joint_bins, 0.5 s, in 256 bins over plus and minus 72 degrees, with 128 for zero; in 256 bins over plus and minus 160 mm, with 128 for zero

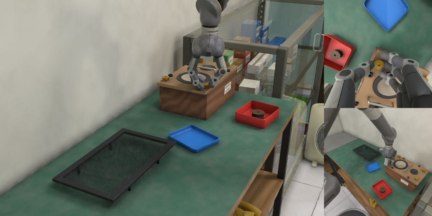R joints 26 38 5 104 -15 42 -35, 571 -198 147, 3 1 -100, 100 9 3, 24, tips 0 -22 175, 30 14 176, 0 25 178, -30 16 176. Torso joints 843. Base. Camera 378 1218 683, 22 -88 -41, -97 -24 -1

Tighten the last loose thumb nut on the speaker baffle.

104 129 100 127 151 130 214 15 128 128 128 128 128 128 128 127 128 128 128 128 128 128 128 128
